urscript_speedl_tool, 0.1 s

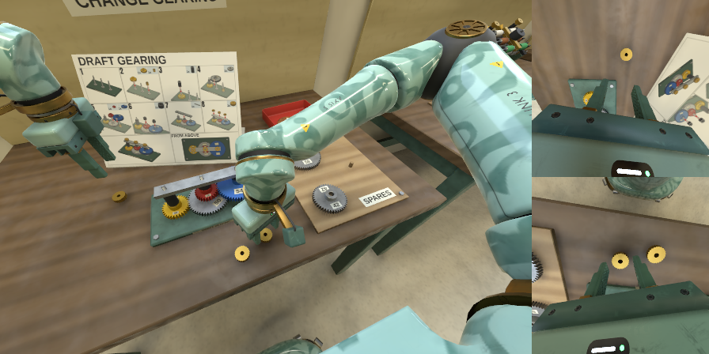R -1 386 184, 0 100 -1, -74 0 -67, 43. L -350 288 290, 1 100 1, -18 0 98, 42. Base. Camera 412, 0 75 66, 100 0 0

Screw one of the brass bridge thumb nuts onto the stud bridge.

speedl(in_tool([0.000, 0.000, 0.000, 0.00, 0.00, 0.00]), a=5) # right
rq_move(154) # right
speedl(in_tool([0.082, 0.041, 0.001, -0.03, 0.02, -1.28]), a=5) # left
rq_move(158) # left
set_base([0.000, 0.000, 0.00])
